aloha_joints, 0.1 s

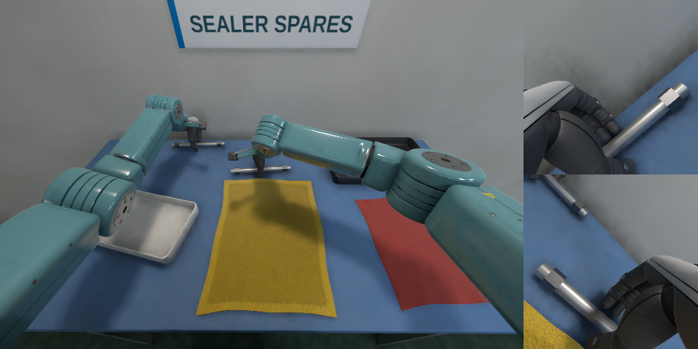R joints 88 8 -85 71 43 -70 64, 647 6 818, 0 0 -100, 100 9 0, 33, tips 15 23 125, 21 70 126, 4 71 125. L joints 78 7 -22 35 16 -60 11, 773 234 816, 3 0 -100, -100 -5 -3, 32, tips 15 -23 124, 21 -71 125, 4 -70 125. Torso joints 203. Base. Head 0 46. Camera 194 0 1257, 70 0 -72, 0 -100 0
[1.362, 0.122, -0.389, 0.615, 0.288, -1.041, 0.190, 0.34, 0.015, -0.023, 0.124, 0.021, -0.071, 0.125, 0.004, -0.070, 0.125, 1.544, 0.138, -1.479, 1.247, 0.742, -1.222, 1.120, 0.34, 0.015, 0.023, 0.125, 0.021, 0.070, 0.126, 0.004, 0.071, 0.125, 0.203, 0.000, 0.000, 0.000, 0.001, 0.802]

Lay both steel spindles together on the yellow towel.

[1.364, 0.117, -0.388, 0.590, 0.288, -1.020, 0.185, 0.33, 0.015, -0.023, 0.124, 0.021, -0.071, 0.125, 0.004, -0.070, 0.125, 1.535, 0.134, -1.482, 1.235, 0.735, -1.212, 1.120, 0.34, 0.015, 0.023, 0.125, 0.021, 0.071, 0.126, 0.004, 0.071, 0.125, 0.203, 0.000, 0.000, 0.000, 0.003, 0.802]
